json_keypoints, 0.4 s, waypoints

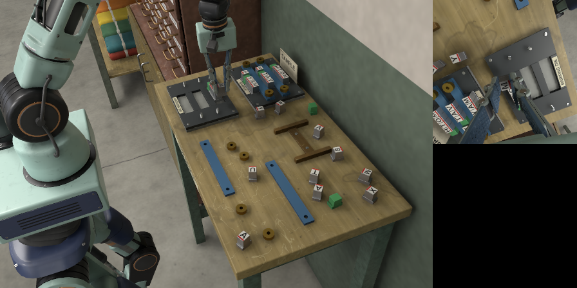R 465 223 952, -1 0 -100, -98 18 1, 20. Base. Camera 182 -706 1622, 19 71 -68, 94 -34 -9
{"arm": {"points": [465.5, 223.2, 1071.6, 484.1, 219.6, 951.5, 445.1, 226.8, 951.8]}, "base": [0.0, 0.0, 0.000]}

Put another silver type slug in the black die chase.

{"arm": {"points": [465.3, 235.0, 1046.4, 481.3, 235.3, 926.2, 446.5, 236.0, 926.6]}, "base": [-0.2, 0.1, 0.000]}
